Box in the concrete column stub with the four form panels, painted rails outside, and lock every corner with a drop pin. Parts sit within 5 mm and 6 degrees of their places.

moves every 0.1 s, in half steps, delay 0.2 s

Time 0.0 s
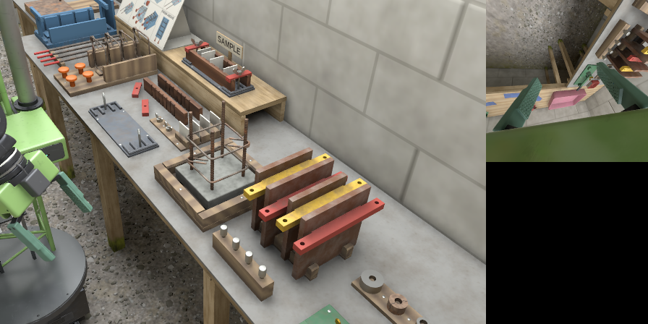C537 R430663402551586494535486593104e352529476

hold
B499500504
B497500513
B495500526
B492500539
B489500550
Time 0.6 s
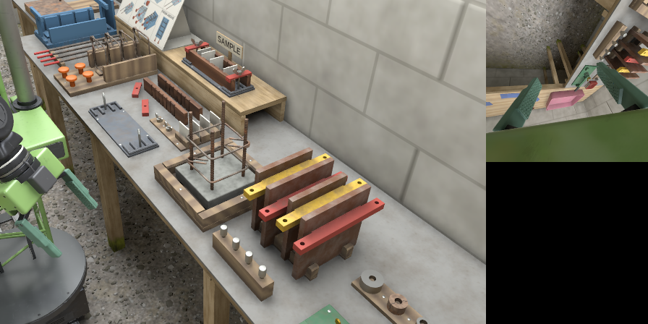C537 R435663408551586496531486594104e355529479

B487501560
B485502567
B484503572
B484504575
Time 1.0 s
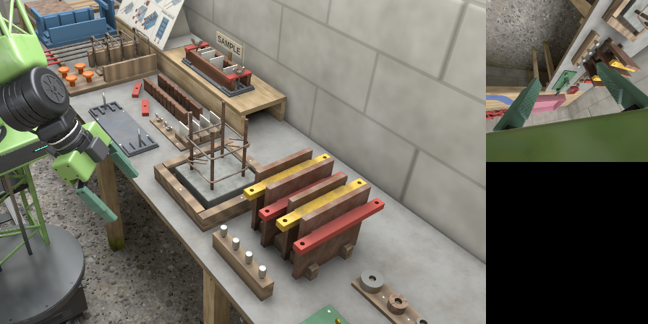C537 R454664437551586505514486598104e363529493

B484504575
B485505573
B486506568
B488505562
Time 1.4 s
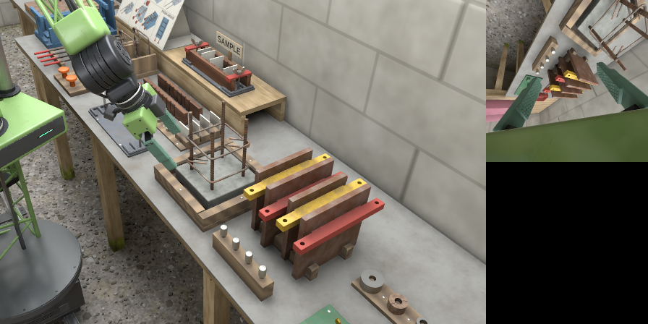C537 R472663480548586516492486599104e371529515

B490505553
B492505542
B494504530
B497502517
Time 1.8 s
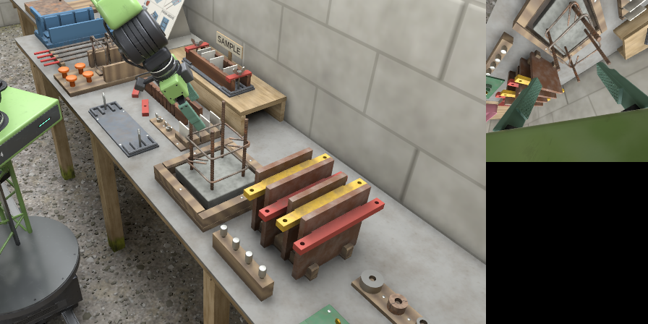C537 R480664515545586524476486596104e374529532

hold
hold
hold
hold
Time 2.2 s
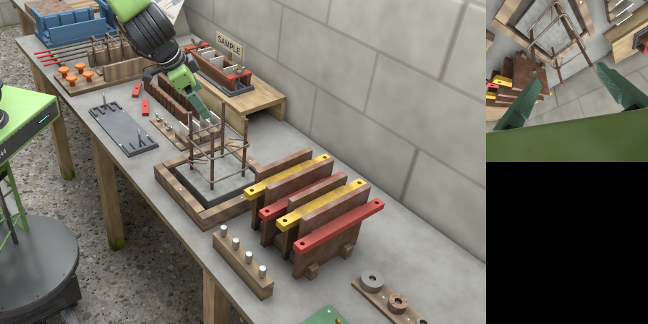C537 R481663521544586526473486595104e374529535

R518502492500498500460
R539504480498494499460
R563508467497490497460
R577508457497488497460
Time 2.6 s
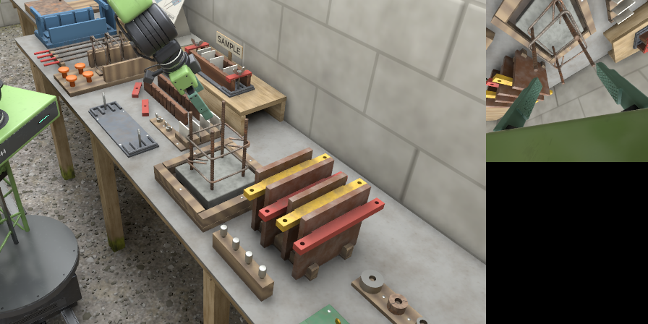C537 R485664519544586526471486595092e378531533

R586514450497488497460
R589518447497486497472
R588518444495486496500
R589522442495486496500
